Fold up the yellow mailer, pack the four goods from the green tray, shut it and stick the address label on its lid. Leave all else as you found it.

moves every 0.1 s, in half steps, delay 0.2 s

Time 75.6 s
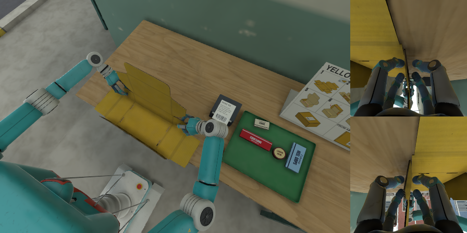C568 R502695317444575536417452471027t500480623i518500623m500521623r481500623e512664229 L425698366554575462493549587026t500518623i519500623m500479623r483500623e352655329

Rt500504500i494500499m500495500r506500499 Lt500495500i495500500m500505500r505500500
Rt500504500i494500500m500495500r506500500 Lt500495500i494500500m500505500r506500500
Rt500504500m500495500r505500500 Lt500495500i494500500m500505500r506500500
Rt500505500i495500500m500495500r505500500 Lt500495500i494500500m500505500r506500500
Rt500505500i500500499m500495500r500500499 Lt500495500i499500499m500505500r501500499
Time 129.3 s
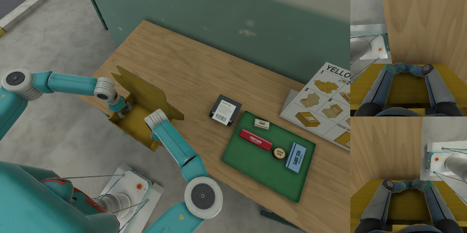C568 R478693301501600500403501478013t500493620i507500621m500519619r481500619e514623241 L424693335499600500476499597012t500506621i507500621m500481619r480500620e352629334

R457424500502492502500t502510494i483495489m501491496r509499496 L468422476498494498500t501489493i480505487m501510495r510501495e467458504
R461432501500494502500t502510494i483495489m501491496r509499495 L473432479498496498500t501488492i480505486m501510495r510501495
R473458501t502510493i483495489m501492495r509499495 L488458486t502488492i480506486m501510495r510502495
R486486501502498502500t502510493i483495489m502492495r509499495 Lt502488492i480506486m501510495r510502495
Rt502510494i483495490m502492496r509499496 L508494491498500500500t502488493i480506487m501510495r510502495
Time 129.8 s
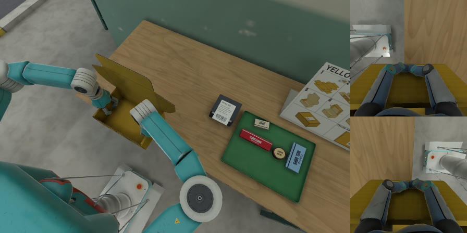C568 R470675301501600499404501472013t500493620i507500621m500519619r481500619e511612242 L414675331500600501471499596012t500506621i507500621m500481619r481500620e342618335

R489494502t502510494i483495490m502492496r509499496 Lt502489493i481506487m501510495r510502495
Rt502510494i483495489m502492496r509499495 Lt502489493i481506487m501510495r510502495
Rt502510494i483495489m502492496r509499495 Lt502488493i481506487m501510496r510502495 B500500499
Rt502510494i483495489m502492496r509499495 Lt502488493i481506487m501510496r510502495 B500500493
Rt502510494i484495490m502492496r509499495 Lt502488493i481506487m501509496r510502495 B500500482
